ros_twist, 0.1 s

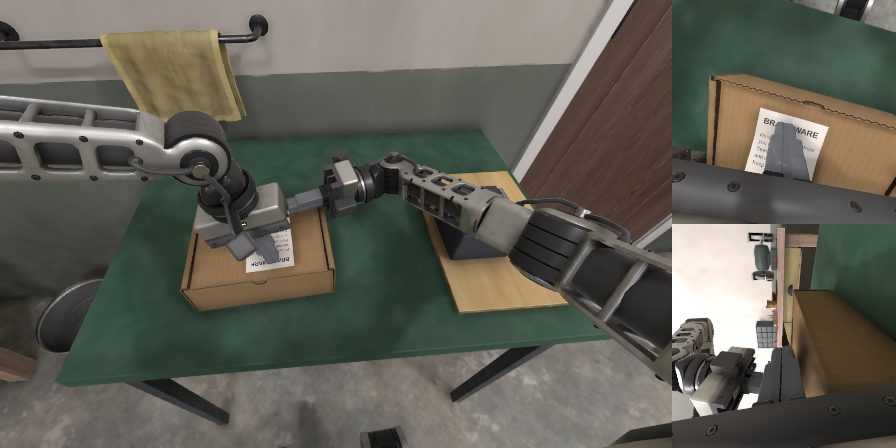R 485 23 101, -22 97 -5, 24 1 -97, 0. L 397 53 89, 0 -21 -98, -1 98 -21, 0. Base. Head -8 50. Camera 117 -10 483, 64 -9 -77, -14 -99 0

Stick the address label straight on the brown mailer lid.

right_twist: {linear: {x: -0.001, y: 0.004, z: 0.017}, angular: {x: 0.00, y: 0.00, z: 0.00}}
right_gripper: {position: 0.009}
left_twist: {linear: {x: 0.003, y: 0.003, z: -0.015}, angular: {x: 0.00, y: 0.00, z: 0.00}}
left_gripper: {position: 0.000}
cmd_vel: {linear: {x: 0.000, y: 0.000}, angular: {z: 0.00}}
head: {pan: 0.00, tilt: 0.00}
